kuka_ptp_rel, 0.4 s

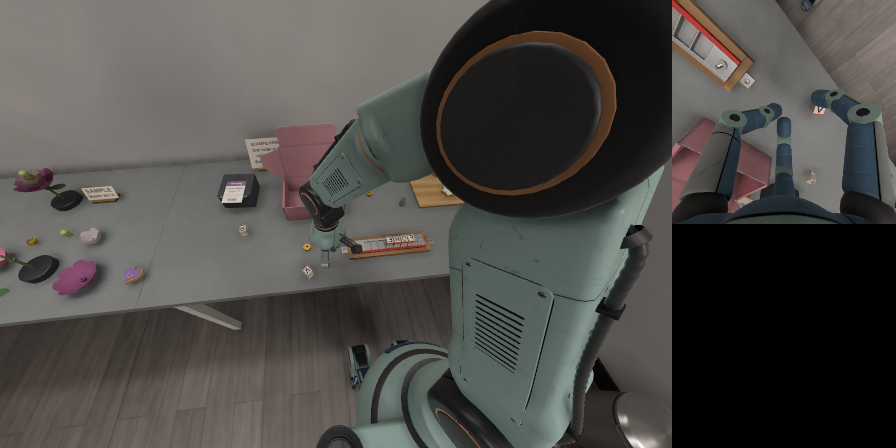R joints -30 18 123 -8 33 -70, 329 195 110, 0 -2 -100, -30 96 -2, 28, tips 0 -12 146, 37 21 147, -10 6 146. Torso joints 283. Base. Head -6 57. Camera 41 203 700, 54 -5 -84, -10 -100 0

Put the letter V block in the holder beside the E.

PTP_REL {A1 -6.89, A2 3.70, A3 -4.11, A4 -0.97, A5 1.04, A6 -34.08}
GRIP(28.0)
